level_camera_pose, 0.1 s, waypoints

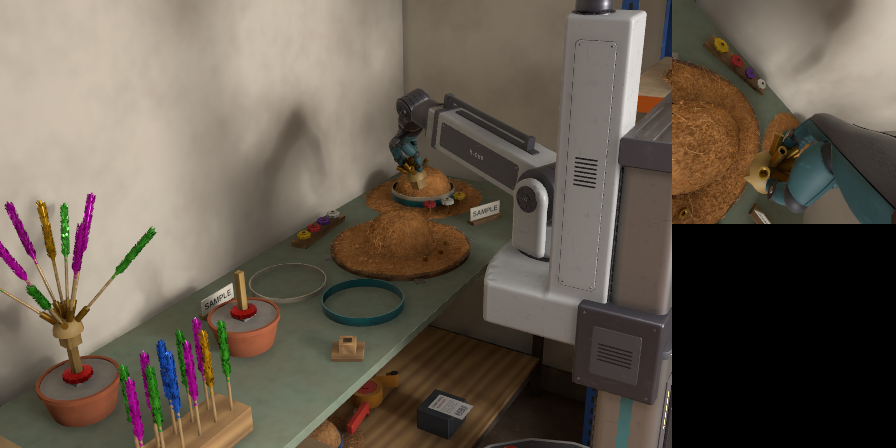R 173 710 2022, 40 90 15, -59 13 80, 34, tips 15 20 122, 23 68 123, 6 70 122, -8 29 65, -17 31 57. Base. Camera 1696, -2 40 92, 100 5 0
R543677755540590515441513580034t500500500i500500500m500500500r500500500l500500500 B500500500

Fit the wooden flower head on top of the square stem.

R527677742531595507436515576019t501508498i500496499m500497499r500500499l501500501
